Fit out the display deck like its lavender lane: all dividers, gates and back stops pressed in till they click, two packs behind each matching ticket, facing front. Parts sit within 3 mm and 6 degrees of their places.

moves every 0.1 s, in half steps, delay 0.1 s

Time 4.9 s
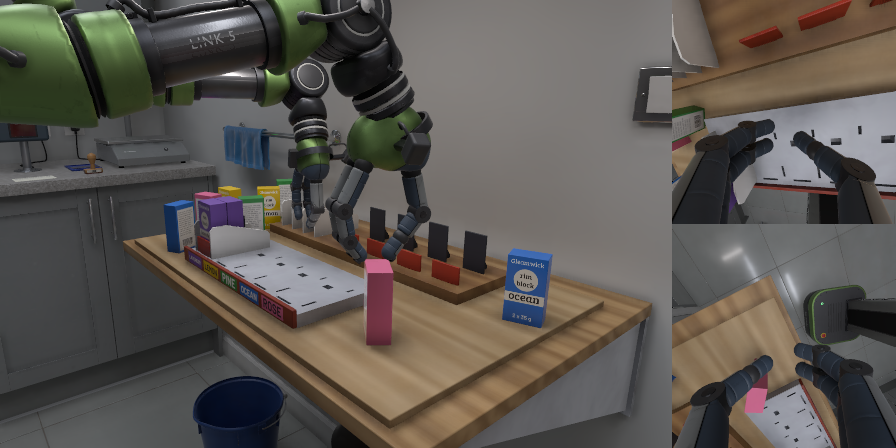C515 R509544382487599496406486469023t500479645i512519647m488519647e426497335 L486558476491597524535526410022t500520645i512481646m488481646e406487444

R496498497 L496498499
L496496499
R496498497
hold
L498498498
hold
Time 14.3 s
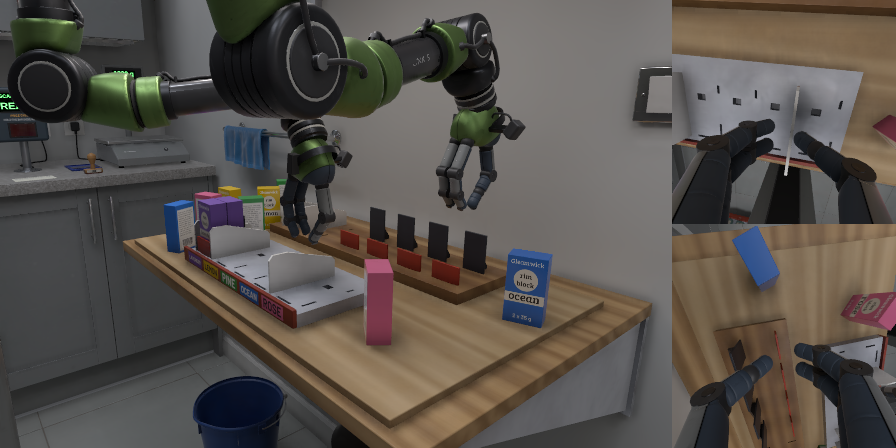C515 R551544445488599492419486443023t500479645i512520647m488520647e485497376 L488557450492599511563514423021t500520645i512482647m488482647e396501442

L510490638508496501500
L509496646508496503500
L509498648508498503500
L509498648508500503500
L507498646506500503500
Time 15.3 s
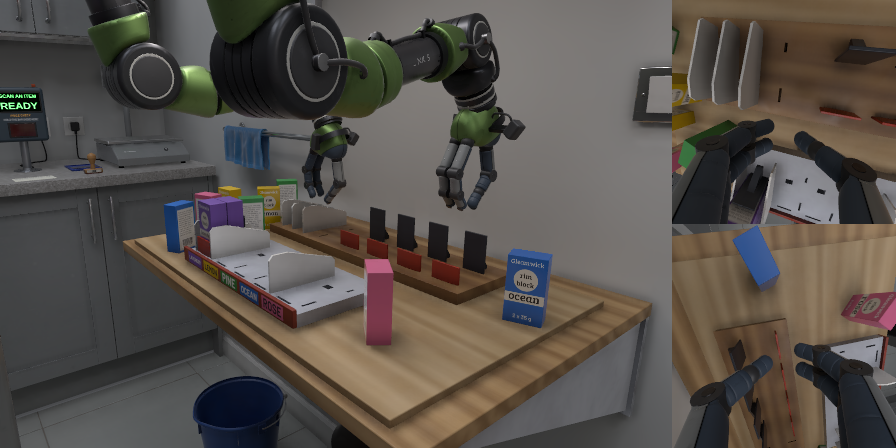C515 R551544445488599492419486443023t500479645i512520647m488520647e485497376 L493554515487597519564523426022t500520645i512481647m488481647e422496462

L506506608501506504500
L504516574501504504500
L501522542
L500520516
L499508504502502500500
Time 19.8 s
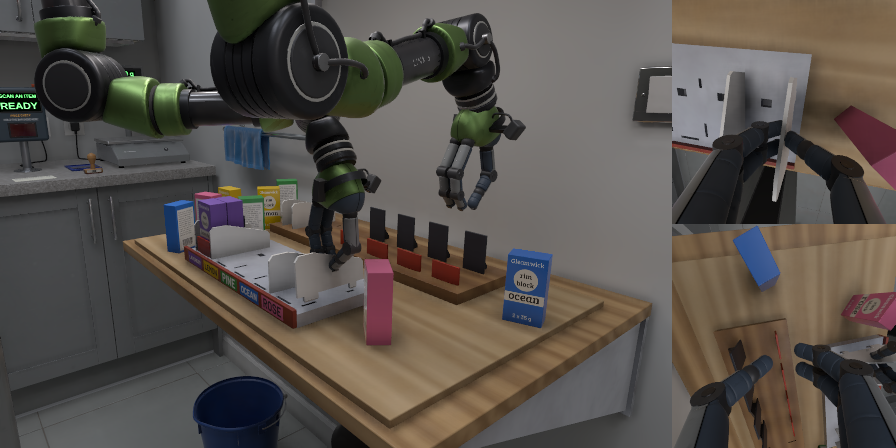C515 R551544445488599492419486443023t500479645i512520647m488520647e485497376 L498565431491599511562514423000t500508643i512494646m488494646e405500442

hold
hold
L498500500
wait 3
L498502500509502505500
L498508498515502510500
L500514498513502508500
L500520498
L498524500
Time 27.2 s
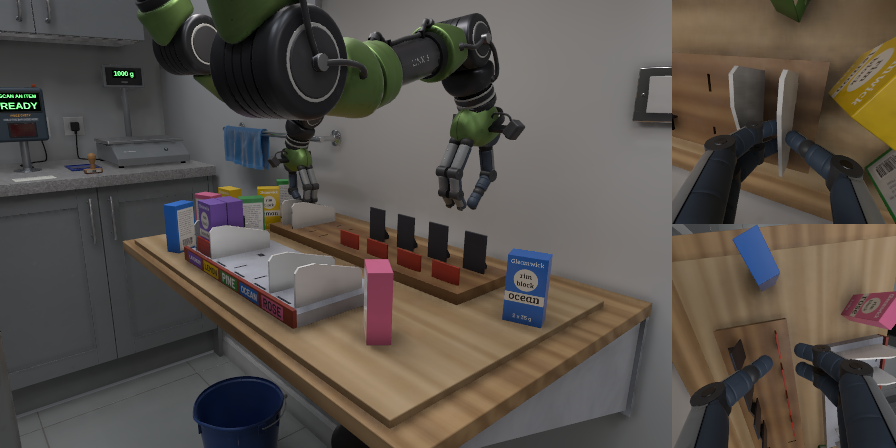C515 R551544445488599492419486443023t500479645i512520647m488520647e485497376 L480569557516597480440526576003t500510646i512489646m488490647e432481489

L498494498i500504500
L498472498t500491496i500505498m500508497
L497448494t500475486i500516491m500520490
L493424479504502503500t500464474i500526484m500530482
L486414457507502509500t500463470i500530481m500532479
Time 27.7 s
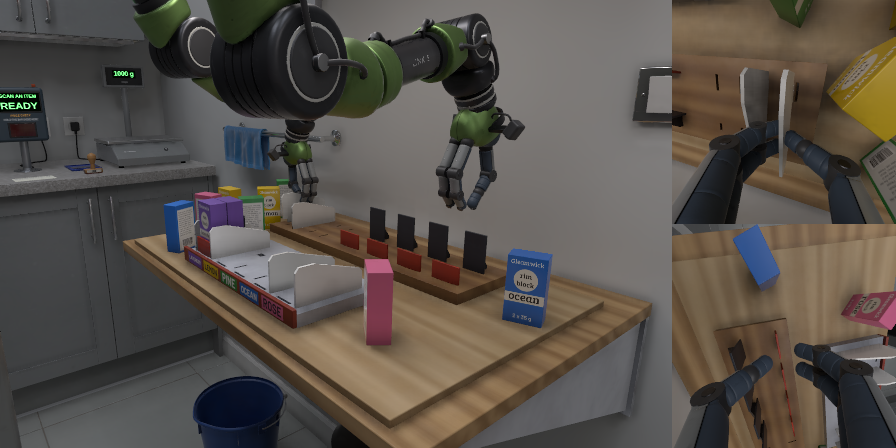C515 R551544445488599492419486443023t500479645i512520647m488520647e485497376 L480564556516597480440525576000t500507645i512492646m488492647e431483487

L483412430508502511500t500464472
L482418406508498511500t500465473
L484440381505496507500
L485466367503494504500
L483490357498494502500
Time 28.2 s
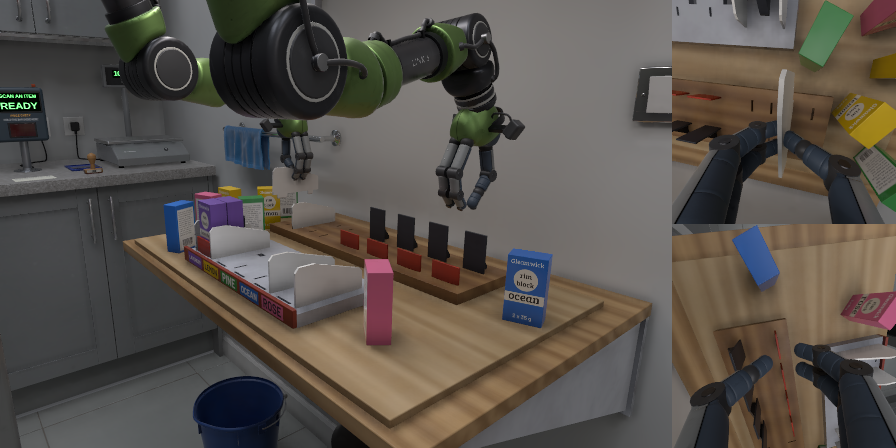C515 R551544445488599492419486443023t500479645i512520647m488520647e485497376 L476547538510599487438516577000t500506644i512492646m488492646e424493471

L481504351
L478514350498496502500
L476518348
L474526350500500502500
L471534353502502502500
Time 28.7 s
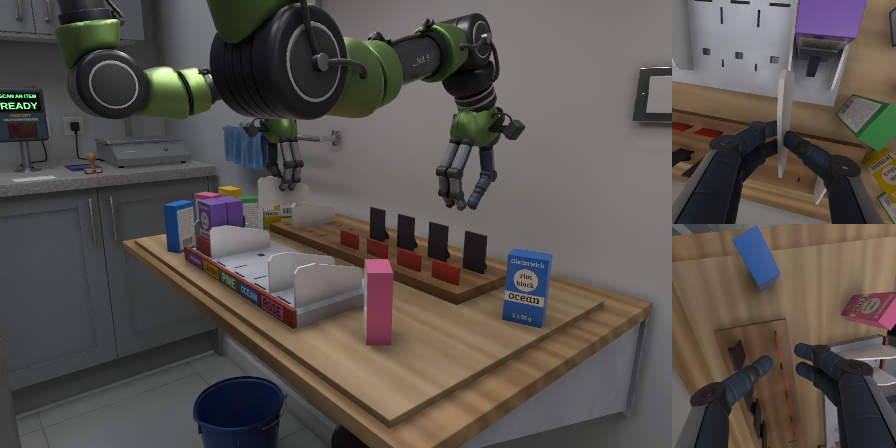C515 R551544445488599492419486443023t500479645i512520647m488520647e485497376 L472549505509599487436515575000t500506644i512492646m488492646e410500451

L470542363502504502500
L468546377504504499500
L471548403
L475548429500504498500
L482544458
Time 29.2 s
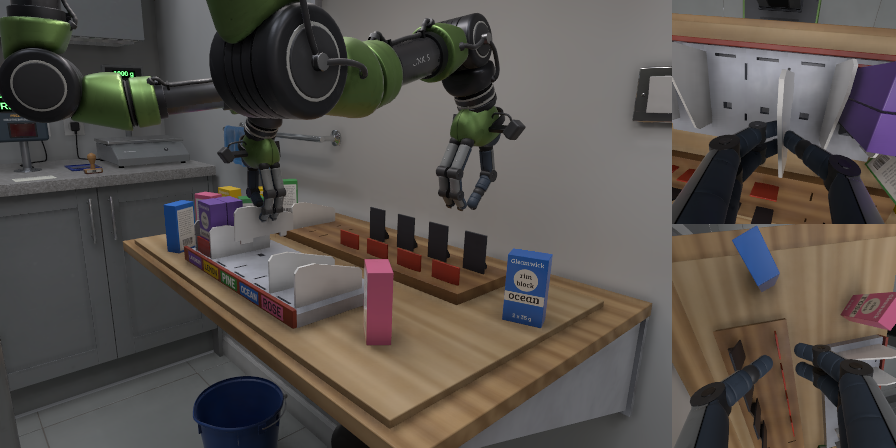C515 R551544445488599492419486443023t500479645i512520647m488520647e485497376 L466558478508599490437513577000t500506644i512492646m488492646e392501440

L489538477498502498500t500466475i500530481m500533480
L495524491
hold
hold
hold
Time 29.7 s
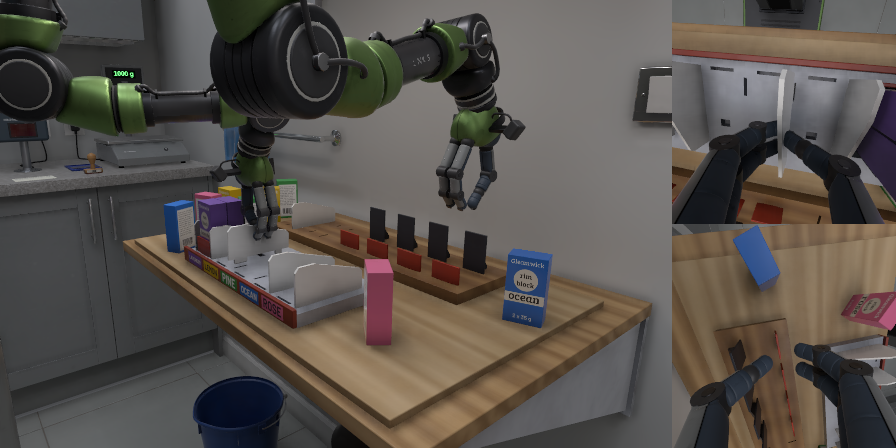C515 R551544445488599492419486443023t500479645i512520647m488520647e485497376 L464565474509599489438514578000t500506644i512492646m488492646e388500439

hold
hold
L498498500
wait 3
L496502503495502495500
L497504504491504491500
L497506504491504493500
L498506502
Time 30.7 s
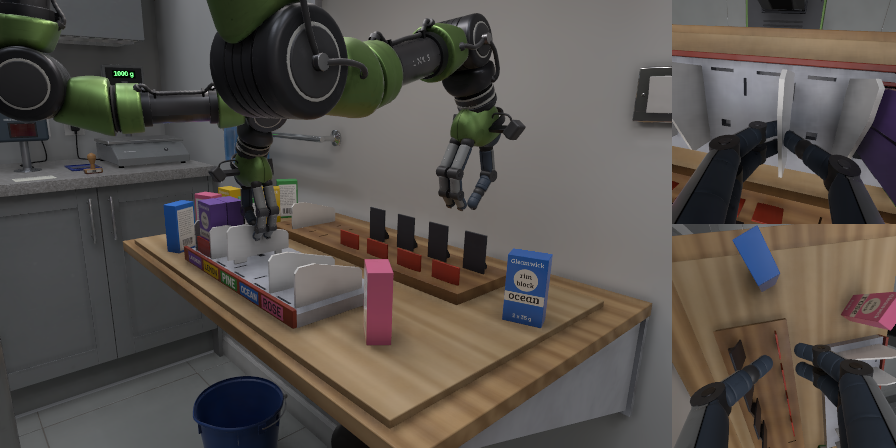C515 R551544445488599492419486443023t500479645i512520647m488520647e485497376 L464565474511598486440518578000t500506644i512492646m488492646e387500439

L498510500
L500516498
L500522498
L498524498i500531480m500533479
L498524498
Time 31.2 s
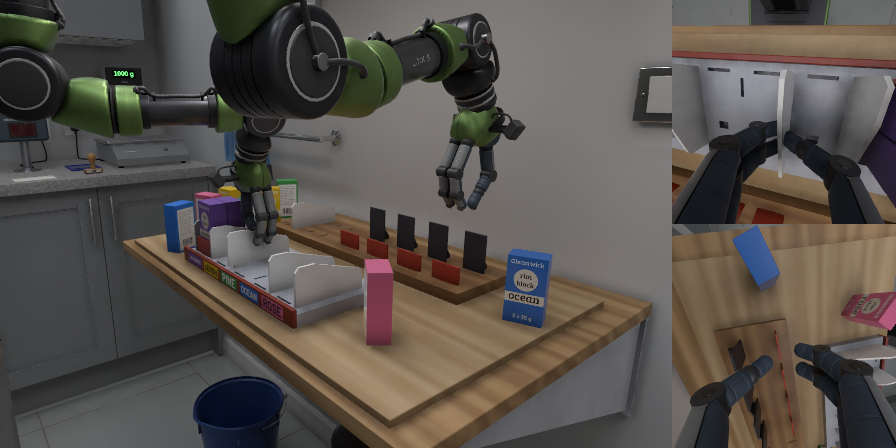C515 R551544445488599492419486443023t500479645i512520647m488520647e485497376 L464568474512598484441520578000t500506644i512492646m488492646e387500439

L498526498
L498526498t500465472i500529482m500532480
L498522500500500500500
L498508498
L500496498t500466474i500530483
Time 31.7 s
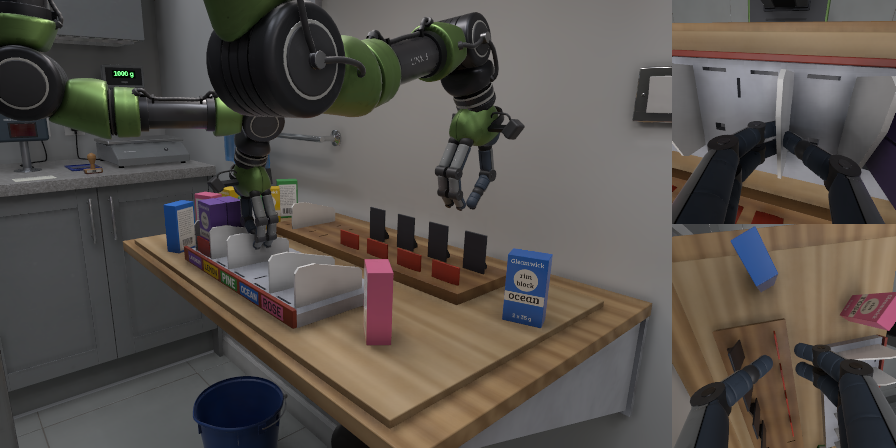C515 R551543445488599493419486443023t500479645i512520647m488520647e485496376 L464569474513598485441520578000t500505643i512491645m488492646e387500439

L500494498
L500494498
hold
hold
hold
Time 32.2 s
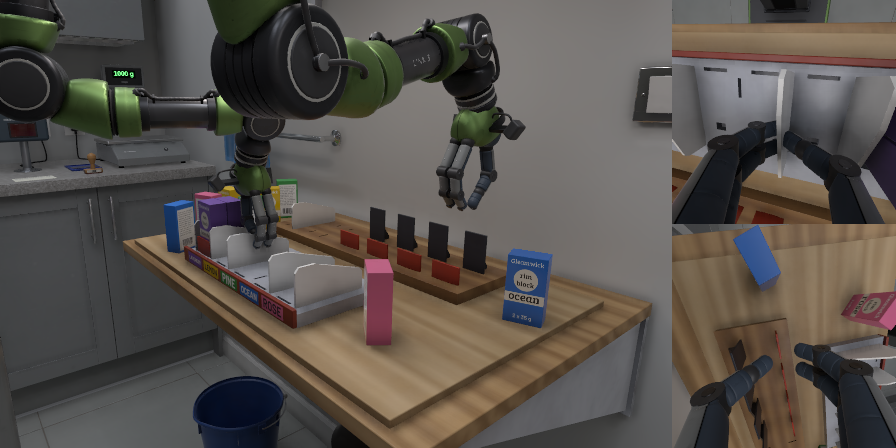C515 R551544445488599492419486443023t500479645i512520647m488520647e485497376 L464569474513598484441520578000t500505643i512491645m488492646e387500438

Lt500472481i500523488m500525486
L500498500t500490495i500508497m500509497
L500494500t500501500i500499500m500499500
L500488500t500502500i500498500m500498500
L498470498t500502500i500497500m500497500
L500452500t500503499i500496499m500497499
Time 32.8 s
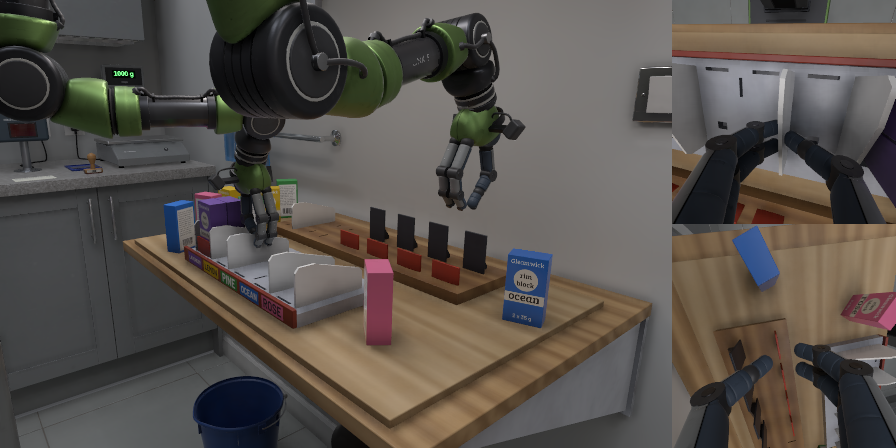C515 R551544445488599492419486443023t500479645i512520647m488520647e485497376 L464568474513598484441520578002t500509644i512489646m488490647e387500438

L507446507507502505500t500510500i500492500m500491499
L518450518513504506500t500510501i500494501m500492500
L528462545515504506500i500495501
L534472572512504502500
L536482604510502499500t500502501
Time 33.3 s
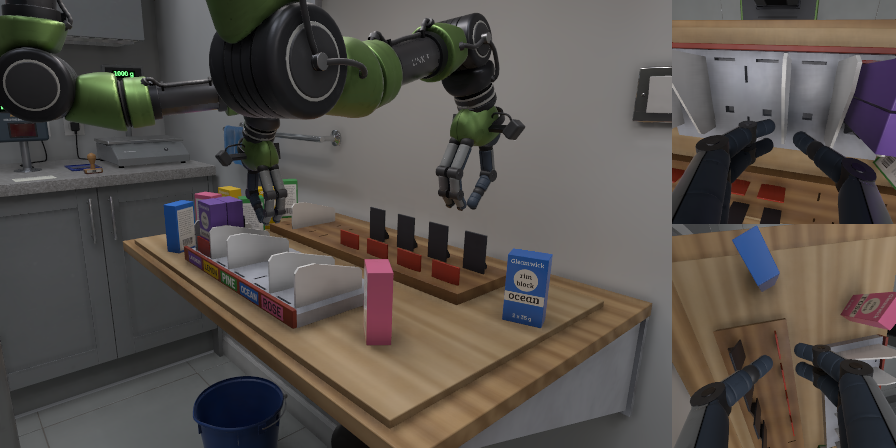C515 R551544445488599492419486443023t500479645i512520647m488520647e485497376 L467557480509599491442513580020t500519645i512482646m488481646e390500440

L537486626507500493500
L536492638505498491500
L535492641503498492500
L535494641503498492500
L535494641503496494500
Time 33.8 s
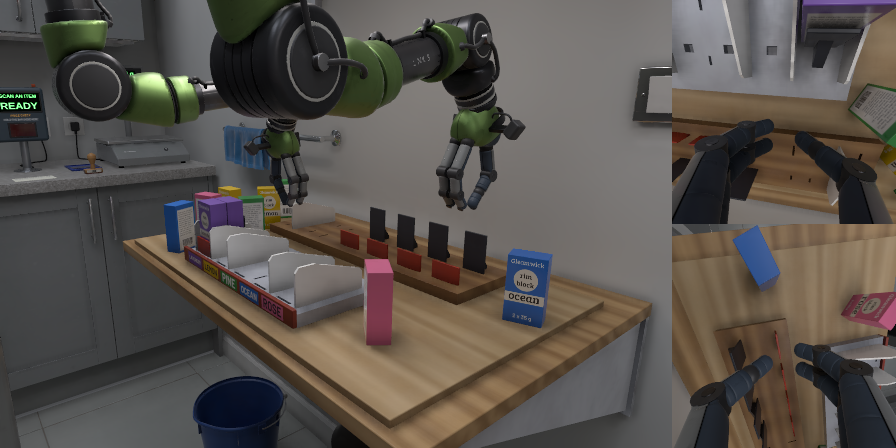C515 R551544445488599492419486443023t500479645i512520647m488520647e485497376 L476555509514599494442513581022t500521645i512481646m488481646e405500447

L537494640505496493500
L536496636505496493500
L532500623
L528504603501496496500
L517514570
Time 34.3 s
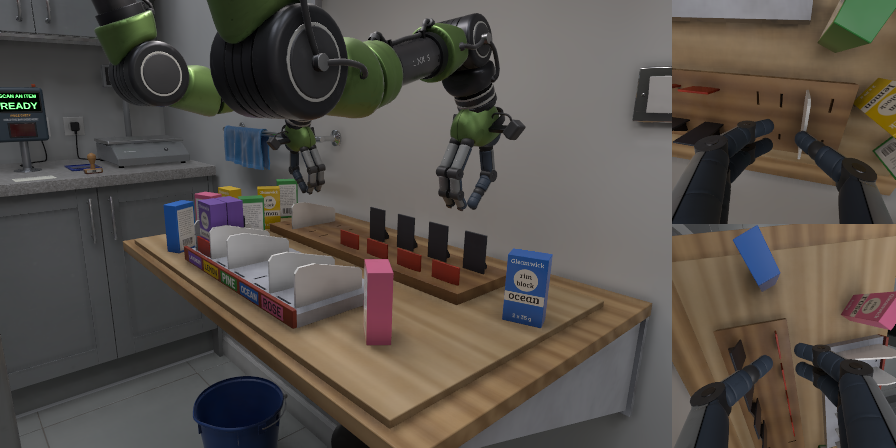C515 R551544445488599492419486443023t500479645i512520647m488520647e485497376 L484555540518598497441514580022t500521645i512481646m488481646e421495465

L509522541502498498500
L504518516
hold
hold
hold
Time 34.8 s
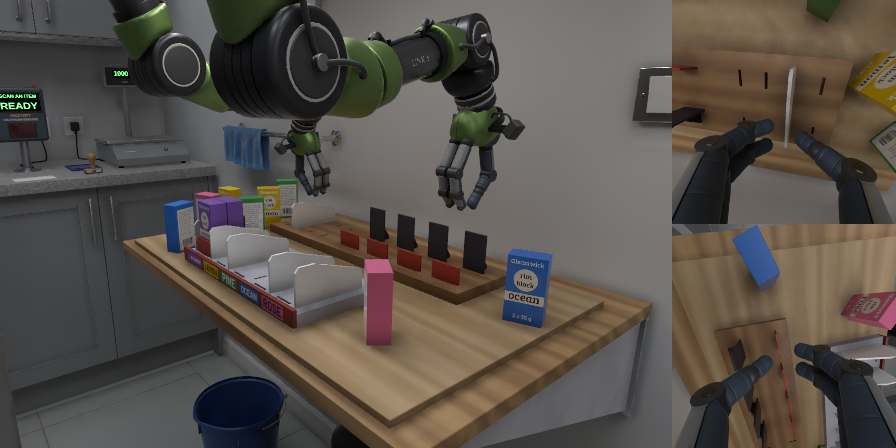C515 R551544445488599492419486443023t500479645i512520647m488520647e485497376 L486558548519598497440514579022t500521645i512481646m488481646e427491473

L498500498
R498504500 L498504498t500496500i500504500m500504500
R493526507500498500500 L498530498t500495500
R484552516502494498500 L499556496502498500500t500495500i500504500m500505500
R477580523502492498500 L499560496t500495500i500505500m500505500
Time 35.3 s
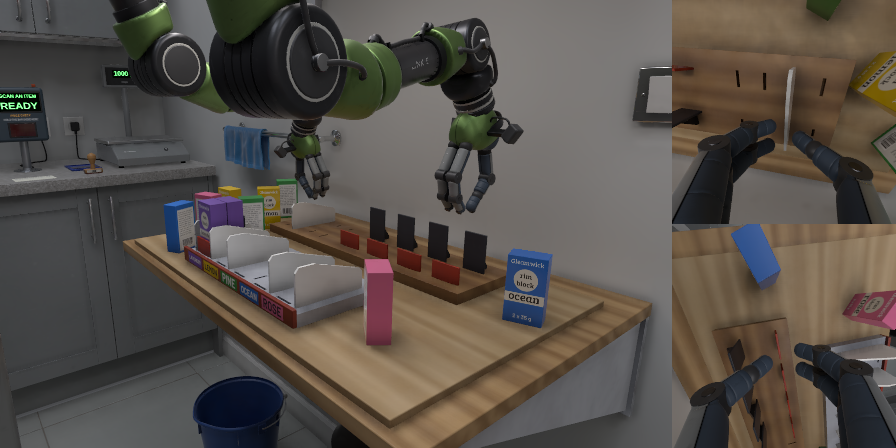C515 R550546446488599492419486442023t500479645i512520647m488520647e485497376 L486561548519598497440514579016t500517645i512484646m488484646e427491473

R475596527500492498500 L500546498t500495500m500505500
R481588521500494500500 L500524498t500495500i500505500m500505500
R487568512 Lt500495500i500505500m500505500
R494538503 Lt500495500i500505500m500505500
Lt500495500i500505500m500505500
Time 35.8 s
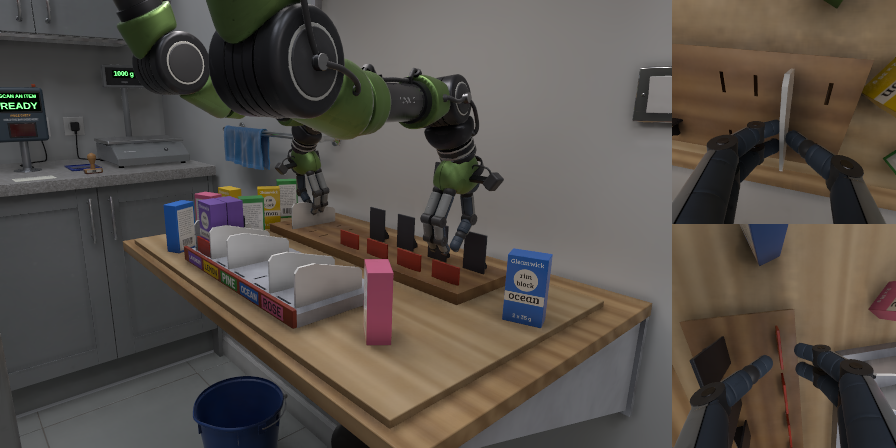C515 R546565451489599492422486439023t500479645i512520647m488520647e484496378 L487570548520598498440514579002t500510646i512490647m488491647e428490474

Lt500498499i500501499m500501499
L498496498t500484491i500512494m500513494
L498474498t500470480i500523487m500524486
L499450494t500463471i500531481m500532480
L500442468498494498500
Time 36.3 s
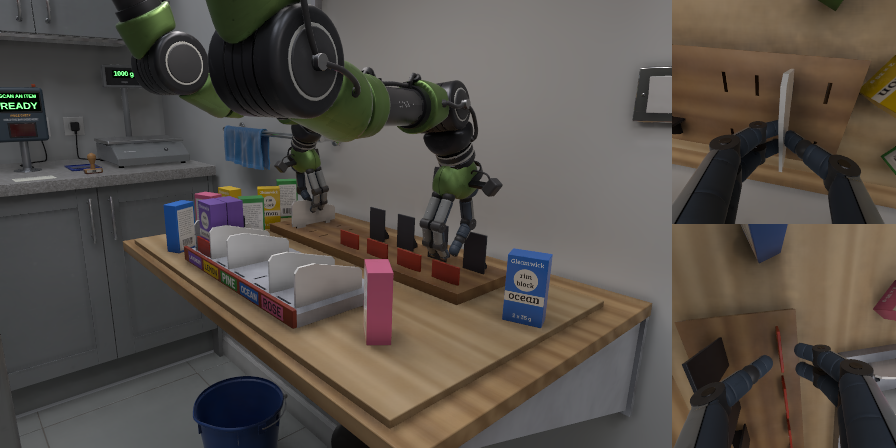C515 R546566451489599492422487439023t500479645i512520647m488520647e484496378 L486567547520598498440513579000t500506644i512492646m488492646e428490474

R498498498 L503448433493488495500t500466473i500531481
L504460395491482495500t500466474
L505468370491480495500m500532480
L505474356489478495500
L505478352487478496500
